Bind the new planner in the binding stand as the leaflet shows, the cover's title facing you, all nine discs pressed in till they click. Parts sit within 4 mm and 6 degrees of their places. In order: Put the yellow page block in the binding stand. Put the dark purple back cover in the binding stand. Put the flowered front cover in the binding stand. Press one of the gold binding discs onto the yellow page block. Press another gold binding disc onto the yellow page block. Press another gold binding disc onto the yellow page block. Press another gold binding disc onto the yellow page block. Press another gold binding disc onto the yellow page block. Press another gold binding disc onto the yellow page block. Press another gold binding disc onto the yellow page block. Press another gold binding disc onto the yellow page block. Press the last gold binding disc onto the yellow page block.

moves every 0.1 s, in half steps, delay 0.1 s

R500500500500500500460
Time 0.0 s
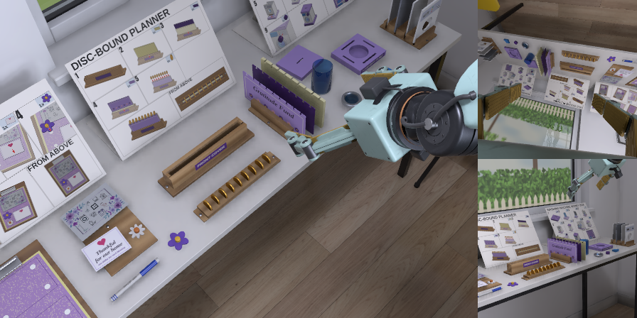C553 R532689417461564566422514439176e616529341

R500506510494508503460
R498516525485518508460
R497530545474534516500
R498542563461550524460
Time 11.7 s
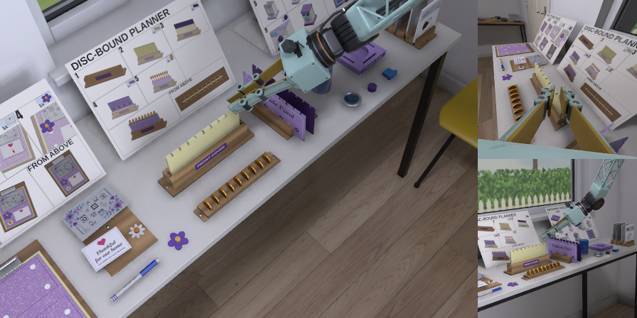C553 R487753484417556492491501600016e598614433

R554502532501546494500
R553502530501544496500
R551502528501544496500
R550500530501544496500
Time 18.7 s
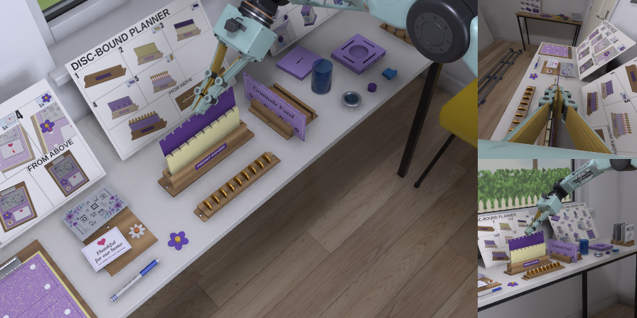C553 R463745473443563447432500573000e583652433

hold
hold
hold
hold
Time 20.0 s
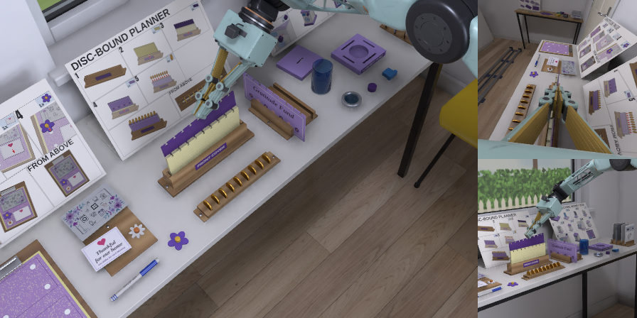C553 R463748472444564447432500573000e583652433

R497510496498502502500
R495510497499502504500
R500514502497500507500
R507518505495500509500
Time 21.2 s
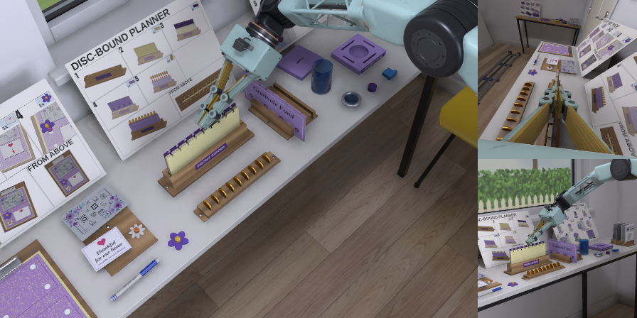C553 R464758473440558445432499574000e585663436

R500500500500500500510
hold
hold
hold
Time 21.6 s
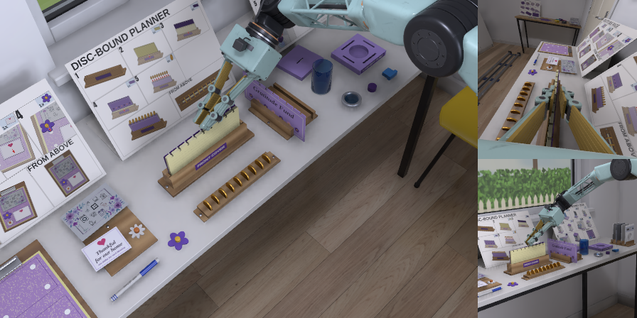C553 R464758473440558445432499574016e585663436

R502498502
R507484503500506500500
R513472508500514500500
R526474510502524500500
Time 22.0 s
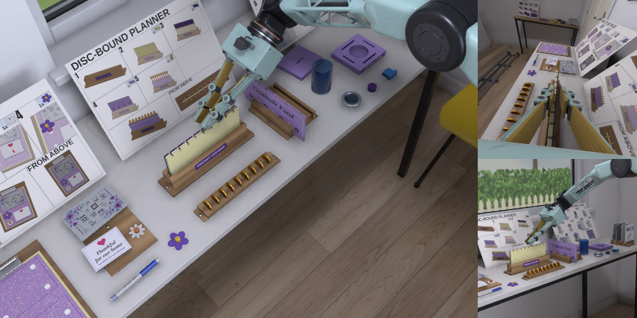C553 R465756474438557447435499576016e585659436

R533492515502530498500
R537498514500532498500
R539500518501536496500
R546498521501542496500
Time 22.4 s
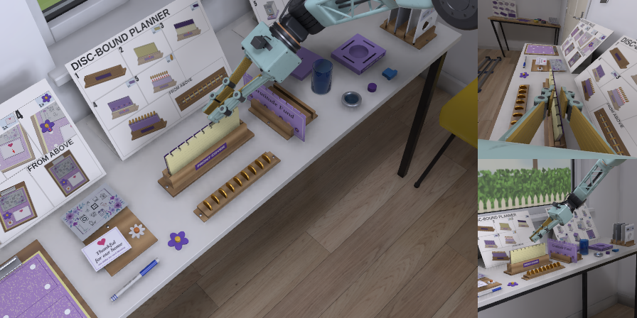C553 R472754477426556462453499589016e590636436

R553496524501546496500
R555502526501548496500
R552502522499546496500
R550500520499546494500
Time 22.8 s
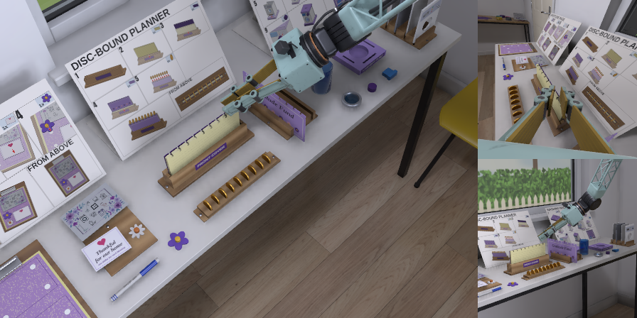C553 R483754482418556490487499599016e596616433

R546500523499544494500
R544500519501542496500
R542502522501542496500
R542502520499542496500
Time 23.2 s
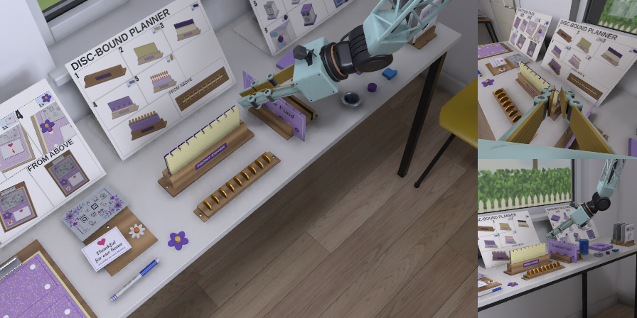C553 R494754487419557516519500598016e598604428

R540498522500542498500
R542500522502544498500
R540500522502544498500
R542498524502546498500
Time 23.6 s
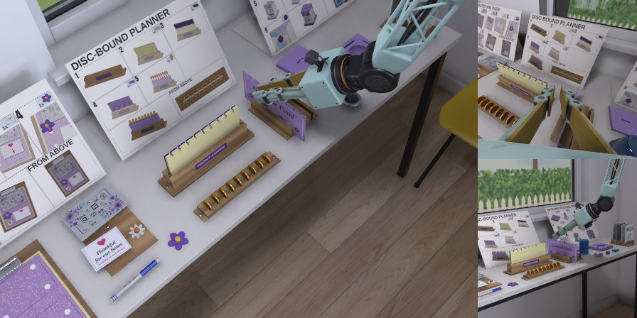C553 R504754491428558538547501588016e596598423

R543500526502546498500
R533500519502538498500
R521498515504528497500
R508498509504518497500
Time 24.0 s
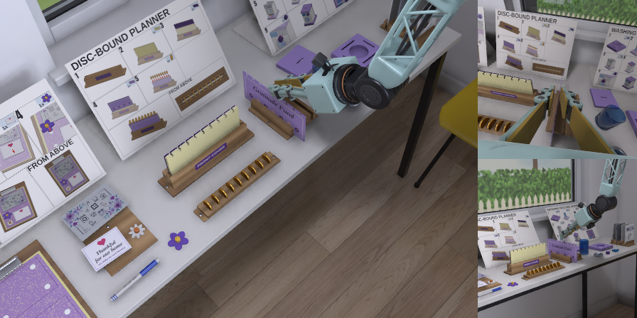C553 R513754495441558556570502572016e592595417

R497498505502508498500
R492496503
hold
hold
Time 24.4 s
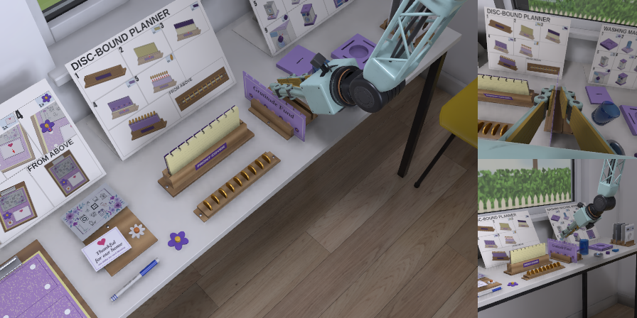C553 R513754496444558559573500568016e590595415

hold
R496498503
hold
hold
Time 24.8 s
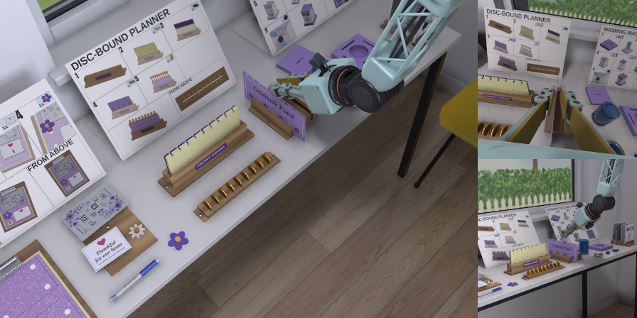C553 R513754496445558559573500568016e590595414

R498502500
R495514505
R491528508
R491534509
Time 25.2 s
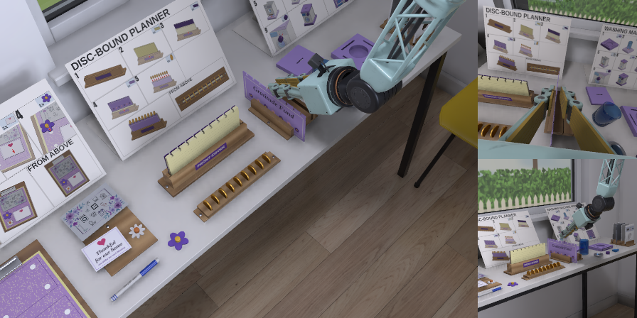C553 R512756497445558559573500568016e589596415

R493530507
R497516505
hold
hold
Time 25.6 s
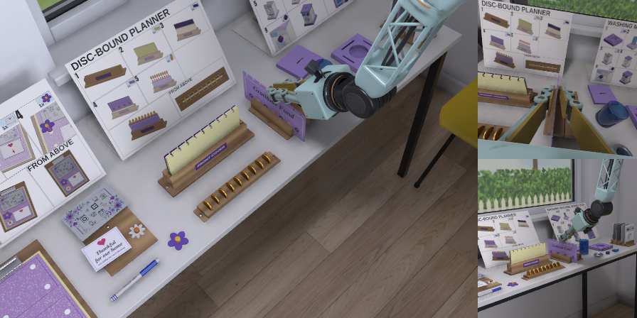C553 R511761498445558559573500568016e587601417

R500500500500500500484
hold
hold
hold
hold
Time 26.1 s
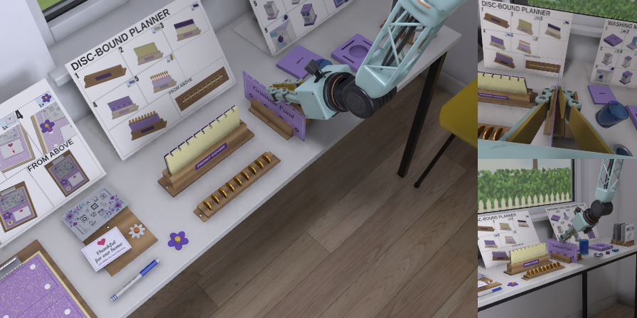C553 R511761498445558560573500568006e587601417

hold
R500496500
R500474500
R500448500
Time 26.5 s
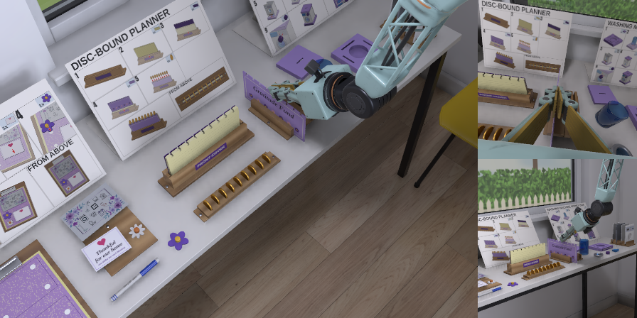C553 R511761498445558560573500568000e587601417

R500418500
R500400500
R498390498500498500500
R493392497500494500500
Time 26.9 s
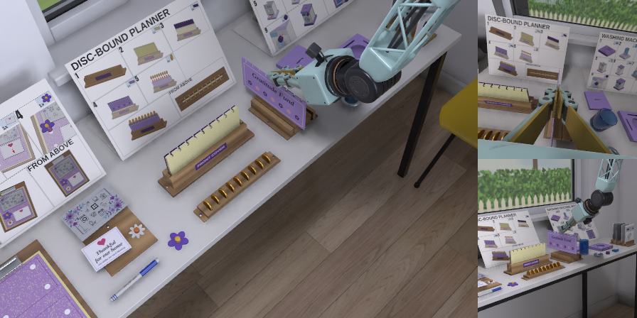C553 R511745498445558560573500568000e592589412

R480422491500482500500
R471456482500470500500
R464484479500462502500
R464496477499460504500
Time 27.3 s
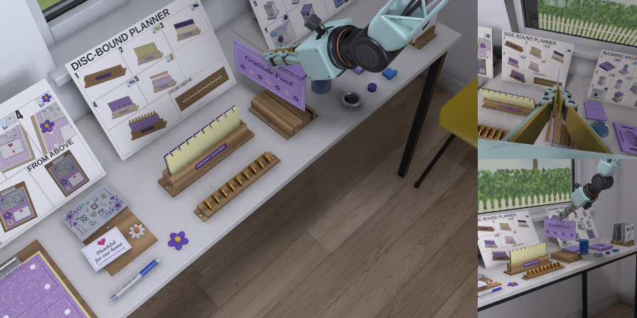C553 R507728496439559554565499576000e599576407

R464500476498458502500
R464502476498458502500
R463500474496458503500
R463500474496458503500
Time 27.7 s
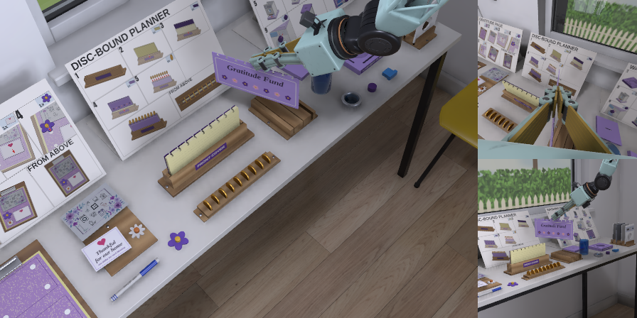C553 R499727491427559535543498591000e602578412

R465504473498458502500
R465502473498458502500
R463502474498458502500
R463502474498458502500
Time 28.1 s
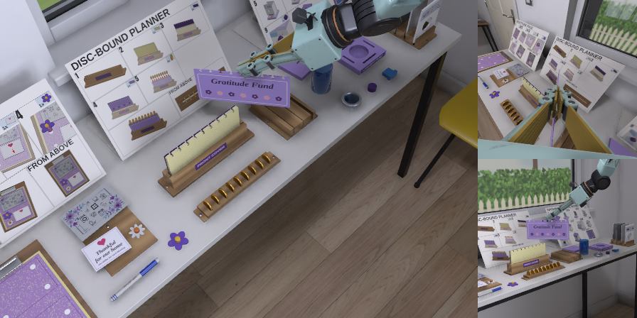C553 R492727486420559513515499599000e604584418

R466502475498458502500
R466502475496460503500
R466502475498460502500
R463502474499460504500
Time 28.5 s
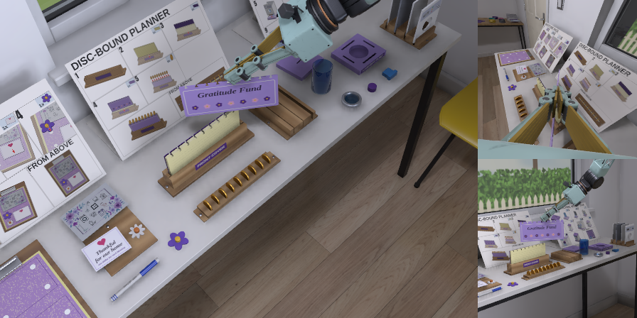C553 R484727480420559489486500599000e602593424

R463502474499462504500
R463502474498462502500
R465502473498462502500
R464502476499462504500
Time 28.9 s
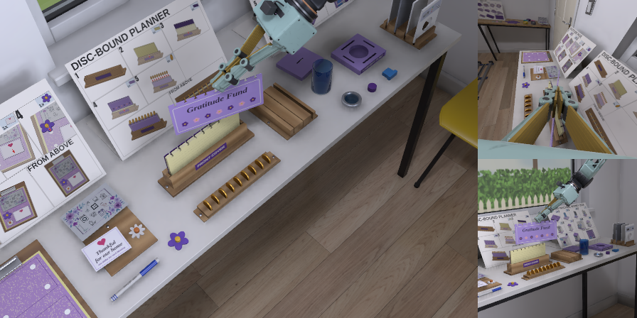C553 R476727475427560466458500591000e597606428

R462514478499464504500
R462532480498468502500
R469560487500478500500
R477580498502492500500
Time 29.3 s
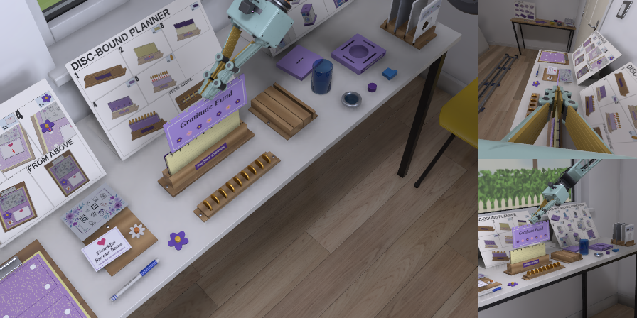C553 R469729470440561448435500576000e588628431

R485574505502500500500
R489556506504504499500
R494530503
hold
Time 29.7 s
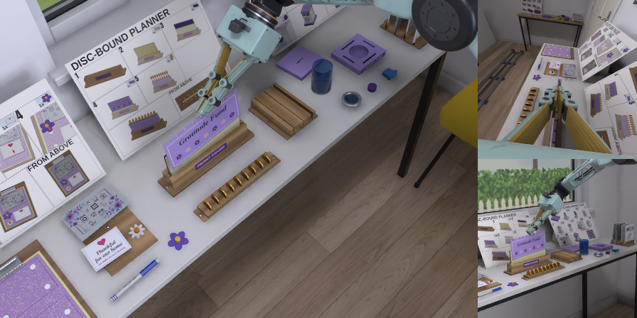C553 R466744471444563446432501573000e584645433

hold
hold
hold
hold
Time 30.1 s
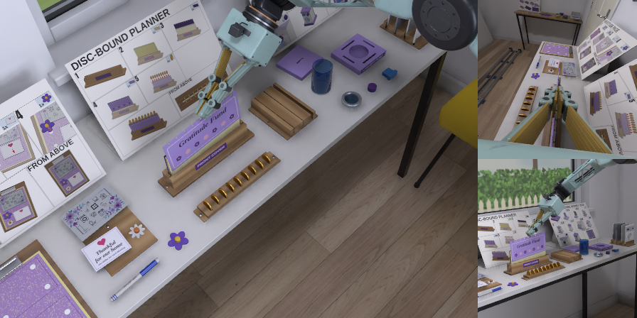C553 R465745471443564448432500574000e584644432

hold
R502502498
hold
hold
hold
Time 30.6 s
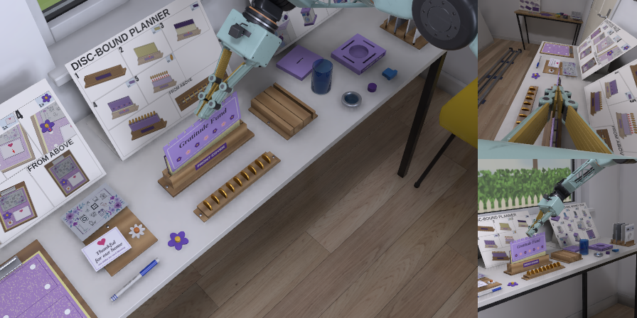C553 R466745470443563448432500574000e584643432

R498510500
R496522501
R496526501
R498518498
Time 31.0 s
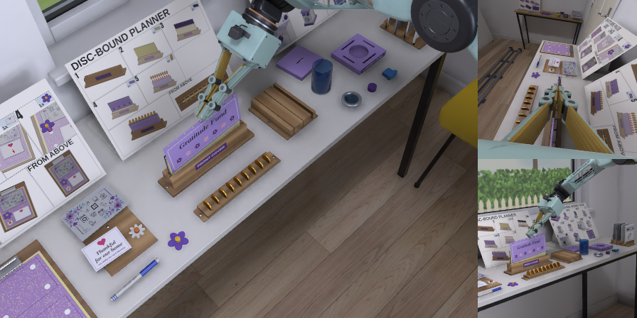C553 R465747470443564448432500574000e583646432

R497512496
R495510497498502502500
R500514500495500505500
R505516505491500508500
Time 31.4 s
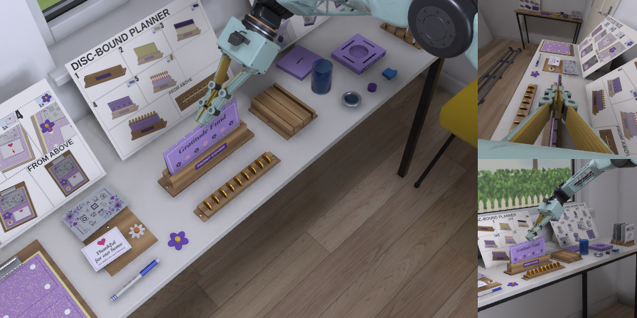C553 R465751470443563448433500574000e583648433

R507524507
R507528507495500505500
R505524505
R502518502
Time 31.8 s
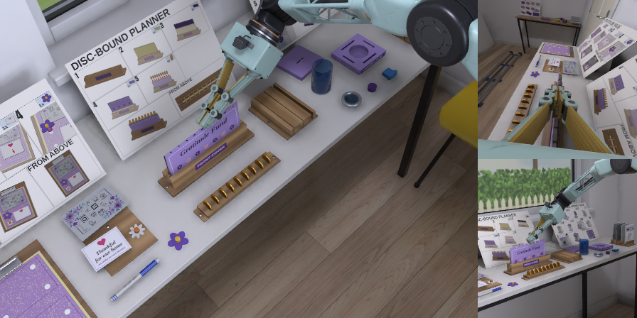C553 R466755471441559445432501574000e584656435

R500508500
hold
hold
hold
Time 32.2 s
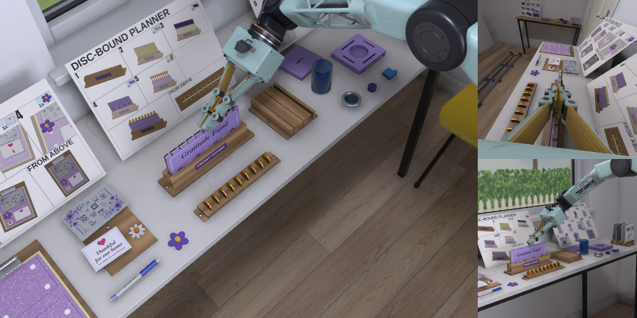C553 R466758471440558445432501574000e585659435

R500500500500500500510
R500500500500500500507
hold
hold
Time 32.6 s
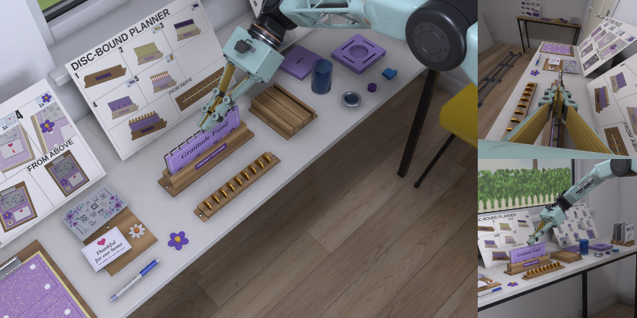C553 R466758471440558445432501574009e585659435

hold
hold
R504492499500504500500
R510478498500510500500
R515474495500518500500
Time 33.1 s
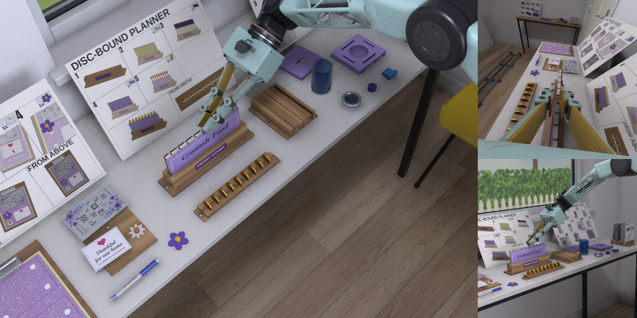C553 R466757471440558445433501574013e585657435

R521488493502526498500
R527502492502530498500
R529504491502530498500
R533506491501534496500
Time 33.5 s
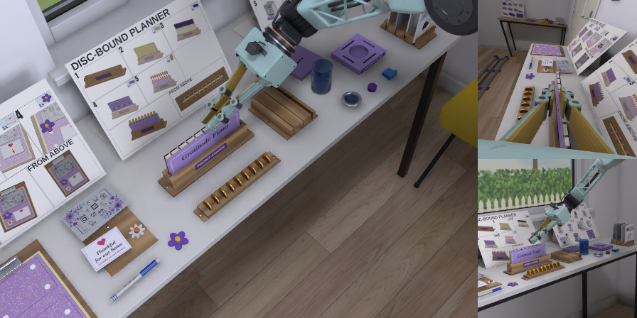C553 R470754470430557457448500585013e588635434

R534506486499540496500
R538504486501542496500
R537510488501540494500
R535512488499538494500
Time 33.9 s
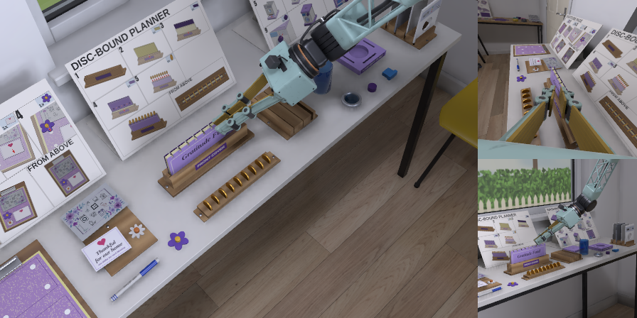C553 R478756468420556479475500597013e591616429

R533514489499538496500
R533516489501538496500
R531518489501538496500
R529522491499538496500
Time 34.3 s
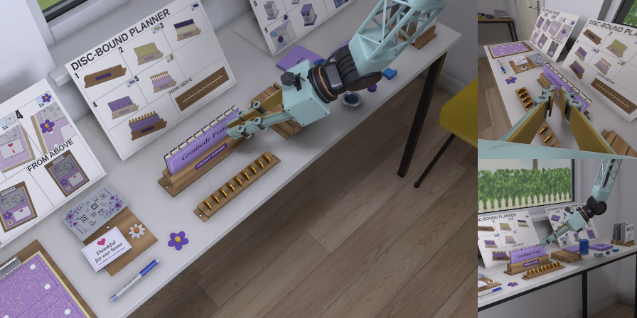C553 R485759465418557502504501600013e590605422

R527528494499538496500
R527528494501538496500
R529530493501540496500
R529532493502544498500
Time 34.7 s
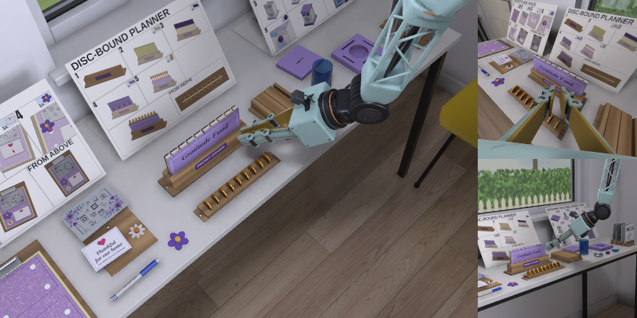C553 R493764463423559524530502595013e585603416

R531536493502546498500
R533536493501548496500
R532534495501546496500
R523528494503538495500
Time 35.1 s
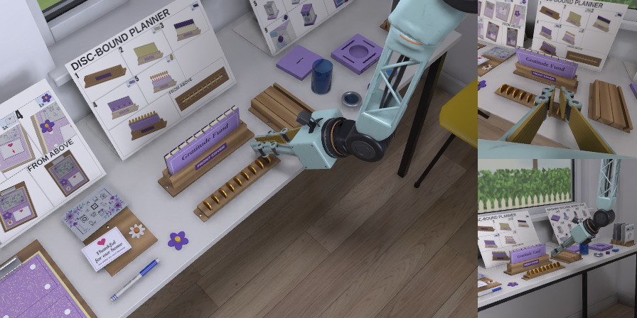C553 R501772462434560545558502582013e575605407

R516520497503528495500
R504508499504516497500
hold
R492498501502504500500
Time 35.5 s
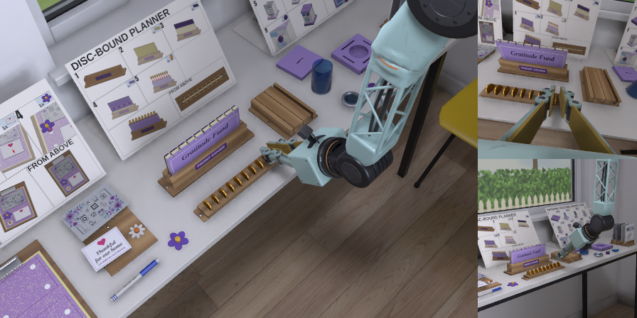C553 R506776461445561557572501569013e568608400

hold
hold
R498500502
hold
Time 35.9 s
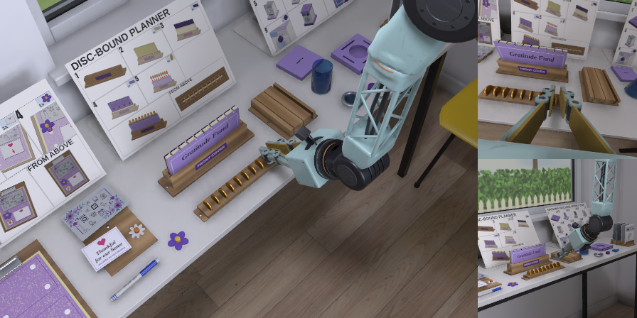C553 R505776461446561558574500568013e567608399

R498500502
R498500502
R498500502
hold
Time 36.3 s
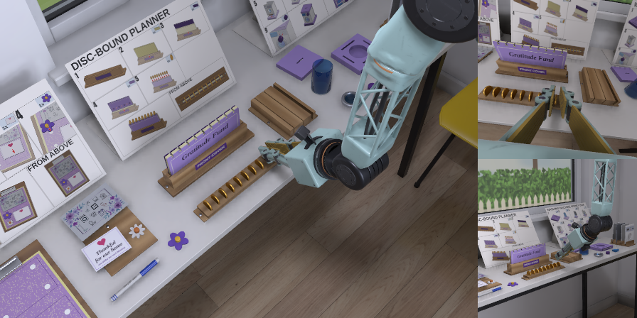C553 R505776461446561558574500568013e567608399

hold
R497516505
R493534507
R491540508
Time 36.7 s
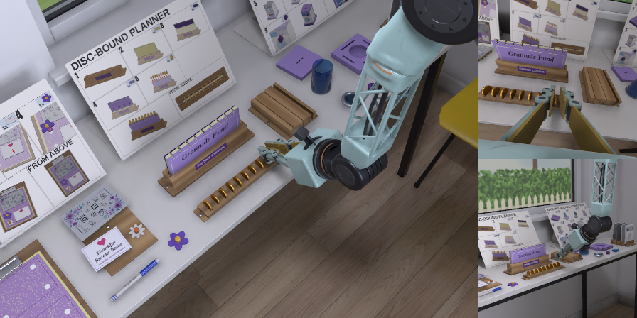C553 R504778462446561558574500568013e567609399

R495532505
R496516503
hold
R500502500
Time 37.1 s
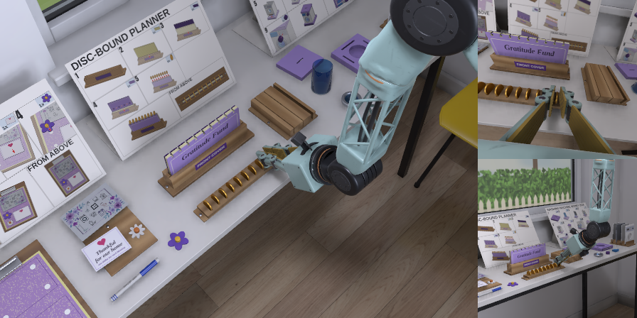C553 R503783463446561559574500568013e565616401

R500502502500500500487
hold
R500502500
hold
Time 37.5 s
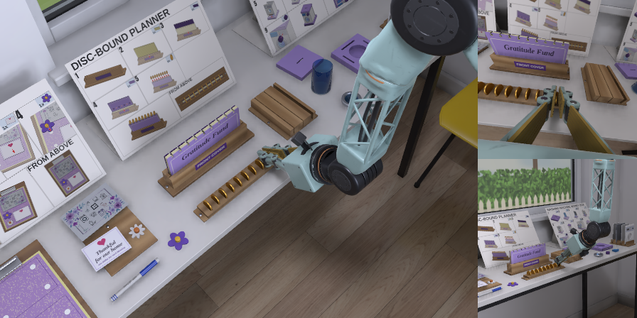C553 R503784463446561558574500568005e565616401

hold
hold
R500490500
R498470502
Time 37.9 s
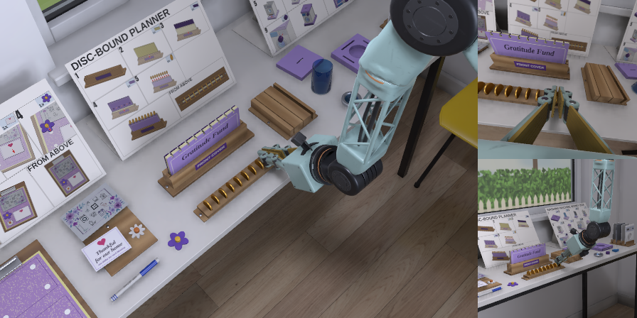C553 R503783463446561559574500568004e565616401

R490448512
R476434526500500500500
R464430538
R459426545500500502500
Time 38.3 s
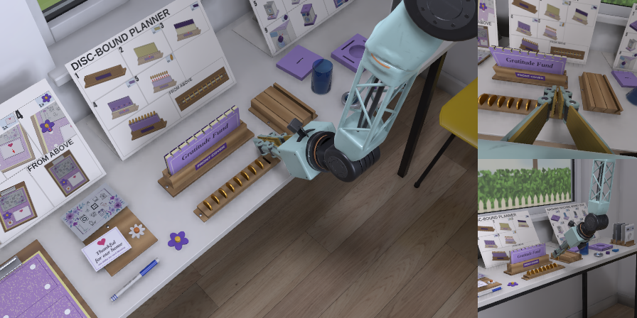C553 R499772466446560559574500568004e568608400

R459426547502500502500
R459426547
R457438547502500502500
R455456550
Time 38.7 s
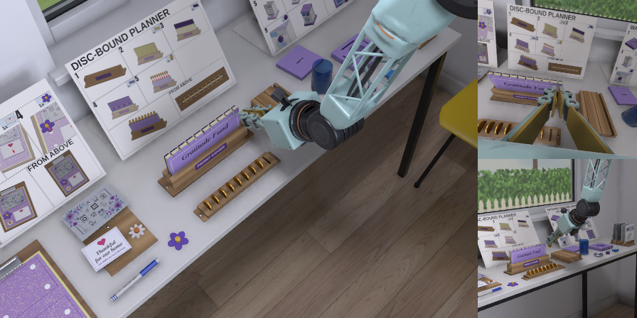C553 R490757476446559559574500568004e572599399

R459480545
R467498536
R479504522
R493504509
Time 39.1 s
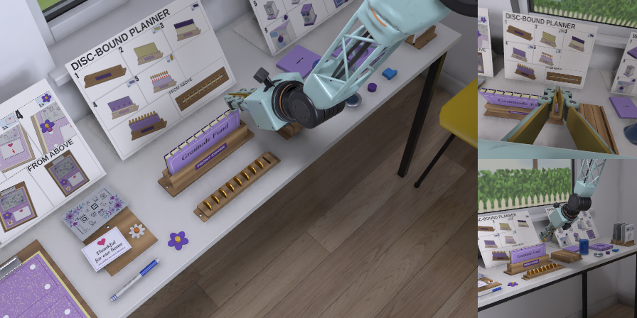C553 R482753485446559559574500568004e573599400

R500500502
hold
hold
hold
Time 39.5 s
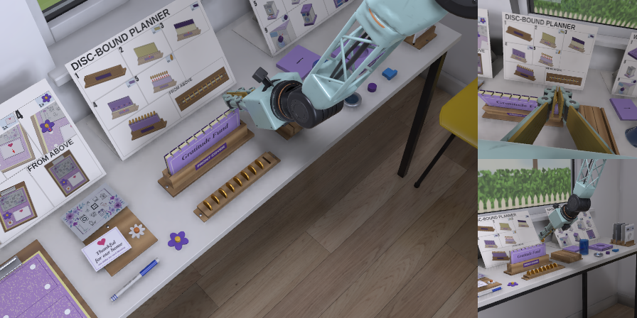C553 R482753486445559560574500568004e573600400

hold
R502500498
hold
hold
hold
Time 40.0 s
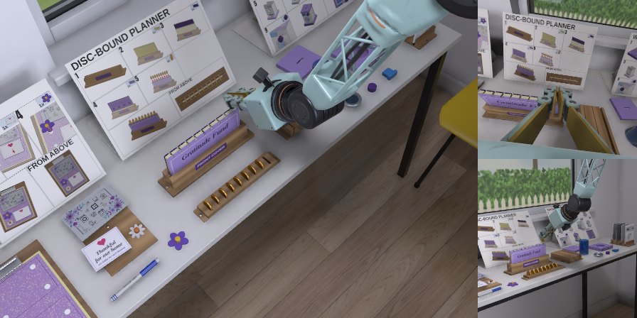C553 R482753485445559560574500568004e573600400

R500506500
R500512500
R500520500
R500522500
R500522500500500502500
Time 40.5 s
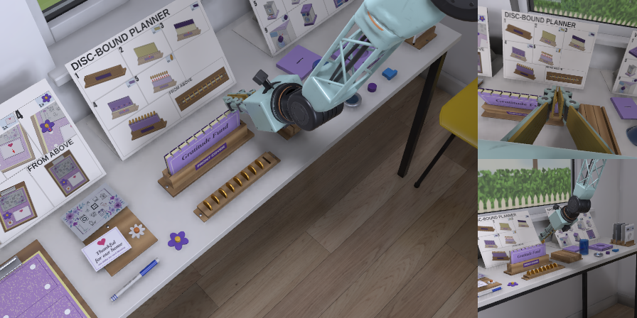C553 R482756485445559560574500568004e572602401

R500518500
R502518500
R500518500
hold
